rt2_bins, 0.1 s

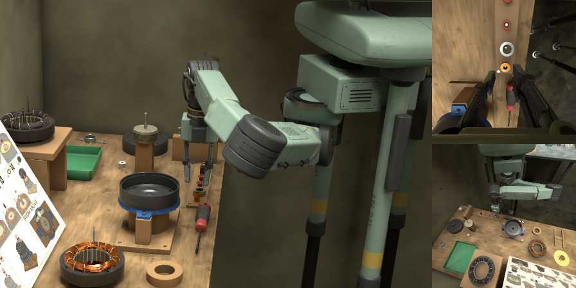R 457 -108 79, 0 0 -100, -94 35 0, 32. Base. Camera 946 1387 768, -31 -88 -36, -95 31 6

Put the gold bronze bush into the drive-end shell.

0 127 128 127 128 128 128 187 128 128 128
